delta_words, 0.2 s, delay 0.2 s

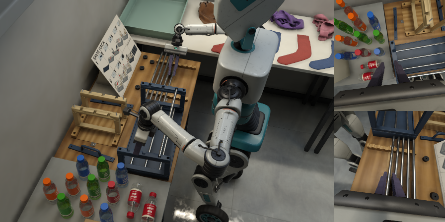R 91 1397 1537, -12 85 -51, -98 0 22, 18. L -69 1205 856, -19 98 4, 22 0 97, 37. Base. Camera 2174, 3 75 66, 100 -4 0

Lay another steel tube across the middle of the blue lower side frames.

R down 10 near 2 tipaway 0 L tipaway 0 B500500500
